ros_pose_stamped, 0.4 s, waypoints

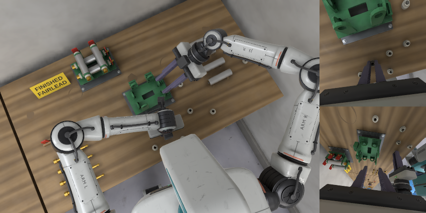R 484 -51 186, -11 70 -71, -99 -16 0, 42. L 336 -9 24, 0 0 -100, 0 -100 0, 14. Base. Camera 187 57 1128, 23 -7 -97, -32 -95 -1
right_pose: {position: {x: 0.4845, y: -0.0507, z: 0.1856}, orientation: {x: -0.702, y: 0.601, z: 0.290, w: 0.247}}
right_gripper: {position: 0.0420}
left_pose: {position: {x: 0.3364, y: -0.0086, z: 0.0238}, orientation: {x: -1.000, y: 0.001, z: 0.000, w: 0.001}}
left_gripper: {position: 0.0144}
base: {forward: 0.0000, left: 0.0000, turn_left: 0.000}

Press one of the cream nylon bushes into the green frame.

right_pose: {position: {x: 0.4846, y: -0.0510, z: 0.1858}, orientation: {x: -0.703, y: 0.601, z: 0.290, w: 0.247}}
left_pose: {position: {x: 0.4105, y: -0.0039, z: 0.1246}, orientation: {x: -0.979, y: 0.002, z: -0.032, w: -0.202}}
left_gripper: {position: 0.0000}
